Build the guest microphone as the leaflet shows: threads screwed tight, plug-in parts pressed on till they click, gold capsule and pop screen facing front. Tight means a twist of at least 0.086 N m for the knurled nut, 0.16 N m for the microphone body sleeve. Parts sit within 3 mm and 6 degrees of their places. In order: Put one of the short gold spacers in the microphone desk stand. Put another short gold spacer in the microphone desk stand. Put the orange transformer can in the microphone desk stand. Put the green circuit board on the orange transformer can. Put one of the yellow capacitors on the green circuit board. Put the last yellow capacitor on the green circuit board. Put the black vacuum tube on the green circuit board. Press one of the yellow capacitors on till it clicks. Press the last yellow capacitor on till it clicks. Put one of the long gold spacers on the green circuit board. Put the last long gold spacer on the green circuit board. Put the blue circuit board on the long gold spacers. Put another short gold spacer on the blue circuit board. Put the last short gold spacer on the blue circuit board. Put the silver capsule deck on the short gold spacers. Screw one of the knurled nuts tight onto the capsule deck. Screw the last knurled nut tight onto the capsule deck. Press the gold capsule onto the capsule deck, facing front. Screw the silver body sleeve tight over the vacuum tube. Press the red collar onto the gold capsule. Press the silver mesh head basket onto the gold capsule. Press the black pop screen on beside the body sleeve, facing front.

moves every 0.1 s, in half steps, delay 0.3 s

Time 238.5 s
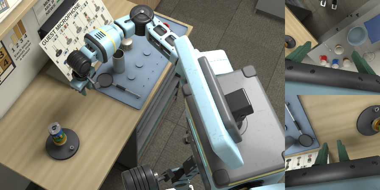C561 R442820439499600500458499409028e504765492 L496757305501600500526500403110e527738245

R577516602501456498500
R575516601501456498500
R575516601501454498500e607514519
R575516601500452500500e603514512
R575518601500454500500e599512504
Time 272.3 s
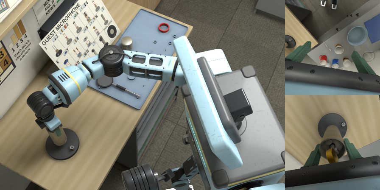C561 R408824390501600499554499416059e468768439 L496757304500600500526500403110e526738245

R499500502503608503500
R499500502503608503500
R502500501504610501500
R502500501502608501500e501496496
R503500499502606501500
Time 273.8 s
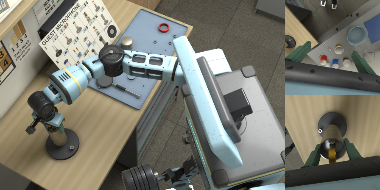C561 R409824390500600500406500535059e469769440 L496757305500600500526500403110e526738245

R501500498501500503507
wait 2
R498500499500492500500
R498500499501454498500
R500500500499414497500e501496498
R500502500499396497500
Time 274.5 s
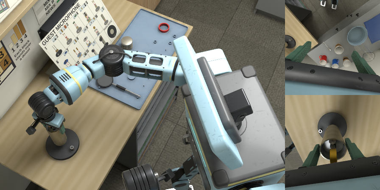C561 R409824390500600501406499535066e469769440 L497757305500600500526500403110e526738245

R499500502500394500500
R500502500500394500500
R500500500501392498500e499494502
R501500498501392498500
R501498498501394498500
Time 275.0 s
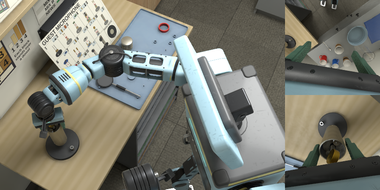C561 R409824390500600500411500455066e469769439 L497757305500600500526500403110e527738245

R501498498500394500500
R501500498501392498500e503496499
R500502500501392498500
R501498498501392498500
R500502500501392498500
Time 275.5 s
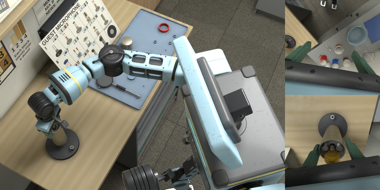C561 R409824390500600500491500400066e468769439 L497757305500600500526500403110e526738245

R500500500499394497500e500496500
R500500500501394498500
R500498500500392500500
R501500498500392500500
R500500500501392498500e500496500
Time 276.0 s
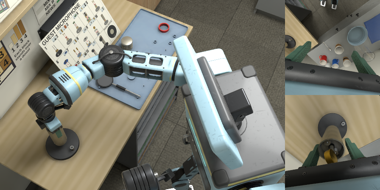C561 R409824390500600500580500440066e468768439 L496757305500600500526500403110e527738245

R500500500501392498500
R500500500501392498500
R500500500501392498500
R499500502500392500500e500496500
R499500502498392499500
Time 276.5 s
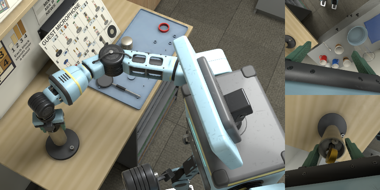C561 R409824390500600501593500536066e468769439 L497757305500600500526500403110e526738245

R499500502499400497500
R500504500501438498500
R498500499500478500500
hold
R500500500500500500460
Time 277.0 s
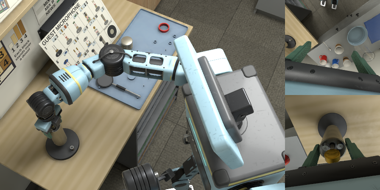C561 R409824390500600500525500597066e469769439 L497757305500600500526500403110e527738245

R500500500500500500460
R501500498500500500460
R501500498500500500490
R501500498500500500490
R501500498502500501490
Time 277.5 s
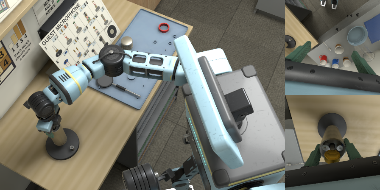C561 R409824390500600500521500598059e469769439 L497757305500600500526500403110e527738245

hold
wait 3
R501500498502546501500e498494499
R501500496501590503500
R501500496501608503500
R501500496502608501500
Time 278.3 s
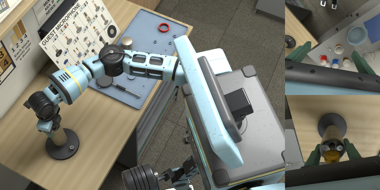C561 R409824390500600500534500594059e469768439 L496757305500600500526500403110e527738245

R501500496500608500500e501496498
R503500497501608503500
R503500497501610503500
R503500497499610502500
R503500497499610502500e501498498
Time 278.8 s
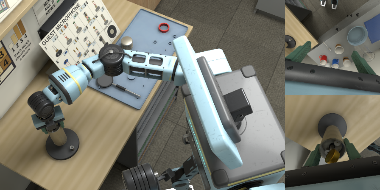C561 R409824390500600500597500523059e468768439 L496757305500600500526500403110e526738245

R501500496499610502500
R501502496501610503500
R503502497501610504500
R503502499501610504500e500498506
R503502499501608503500
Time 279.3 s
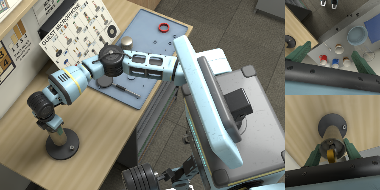C561 R409824390501600500570499429059e469769439 L496757305500600500526500403110e527738245

R503502499503608503500
R503502499503610503500
R503502499503610503500e499496502
R503502499504608501500
R502502501504608501500
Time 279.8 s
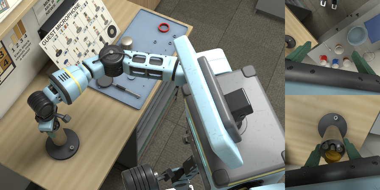C561 R408824390501600499476499403059e469769439 L496757305500600500526500403110e527738245

R502502501502610501500
R502502501502610501500e499498497
R503502499502608501500
R501502498502608501500
R501502498502600501500
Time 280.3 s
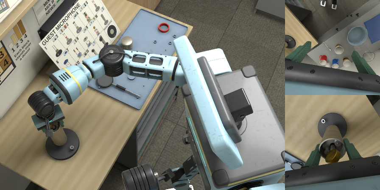C561 R408824390500600499405500469059e469769440 L497757305500600500526500403110e527738245

R501502498502564501500
R500502500502524501500
hold
hold
R501502498502498501510
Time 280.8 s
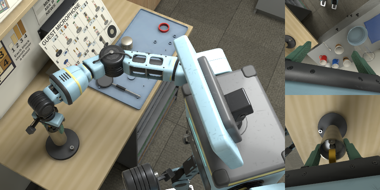C561 R409824390500600499407500537058e469770440 L497757305500600500526500403110e527738245

R501502498502498501507
R500500500
hold
R499498502502492501500
R500500500500456500500e498492499
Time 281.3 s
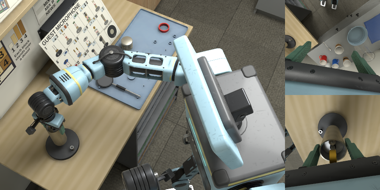C561 R409825390500600500407500536065e469770439 L496757305500600500526500403110e527738245

R500500500501416498500
R499500502501396498500
R500502500501392498500
R500502500501392498500e500496500
R500500500501392498500
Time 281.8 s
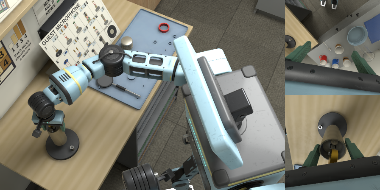C561 R409824390500600500401500484065e469769439 L497757305500600500526500403110e527738245

R500498500498392499500
R501500498499392497500
R500502500501392498500e501496498
R501502498501392498500
R500498500500392500500
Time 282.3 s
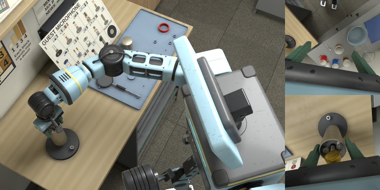C561 R409824390500600500461500408065e469769440 L497757305500600500526500403110e527738245

R501500498500392500500
R500500500501392498500e500496500
R501500498501392498500
R501500498501392498500
R500500500501392498500
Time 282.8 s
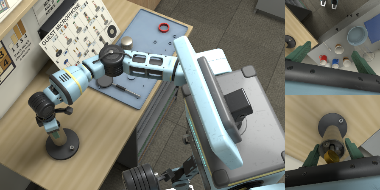C561 R409824390500600500558500418065e469769439 L497757305500600500526500403110e527738245

R500500500500392500500e500496500
R500500500500394500500
R500500500501394498500
R500502500501392498500
R500500500501390498500e499496502
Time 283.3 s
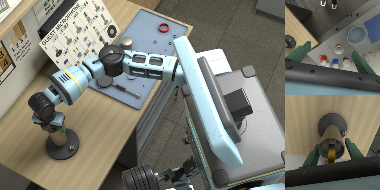C561 R409824390499600500600501505065e469768439 L497757305500600500526500403110e527738245

R499500502501390498500
R499500502501392498500
R500498500498400499500
R500500500498436499500
R500502500500476500500
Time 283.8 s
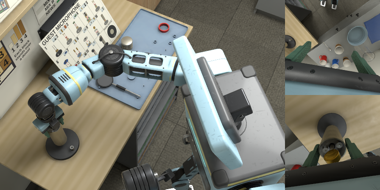C561 R409824390500600501548499588065e468769439 L497757305500600500526500403110e526738245

hold
R500500500500502500460
R500500500500502500460e501492498
R501500498500500500460
R501500498500500500490
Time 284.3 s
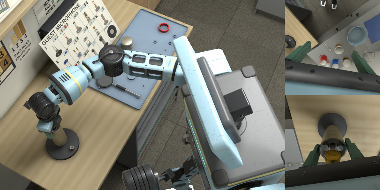C561 R409824390500600501522499598060e468769440 L497757305500600500526500403110e526738245

R501500498500500500490
R501500498500500500490
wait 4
R499500497500542500500
R501500498500586500500
R501500498501604503500
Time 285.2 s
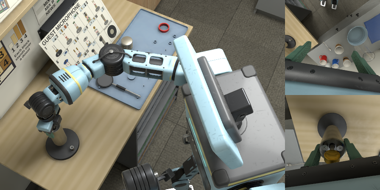C561 R409825390500600500522500598060e469768440 L497757305500600500526500403110e527738245

R501500498501604503500e500496500
R501500498499604502500
R501500498499602502500
R501500498499602502500
R503500499499602502500e499498502
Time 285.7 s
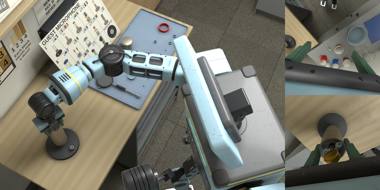C561 R409825390500600500585500552060e469768439 L496757305500600500526500403110e527738245

R503500499499604502500
R503500499501604503500
R503500499501604503500
R503500499501602503500e501496504
R502500501501602503500
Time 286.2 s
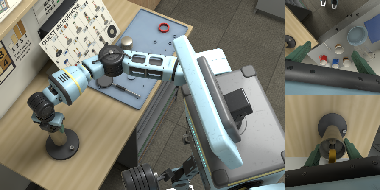C561 R408825390501600500592499460059e468769439 L496757305500600500526500403110e527738245

R503500499501604503500
R504500499503604503500
R504500499503598503500e501496503
R504500499503574503500
R504500499504550501500
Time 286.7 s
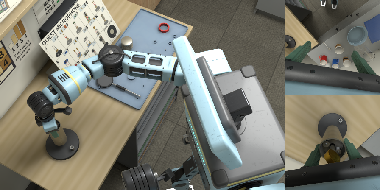C561 R408825390501600499519499402059e468769439 L496757305500600500526500403110e526738245

R504500499502540501500
R503500499502536501500
R503500499502536501500
R503500499502536501500
R503500499502536501500
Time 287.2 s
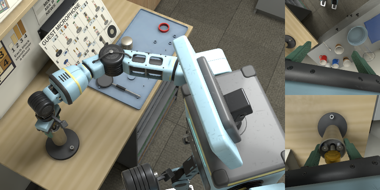C561 R408825390500600499461499408059e469769440 L496757305500600500526500403110e527738245

R503500499502536501500
R503500499502536501500
R503500499502534501500
R500500500500498500500
hold
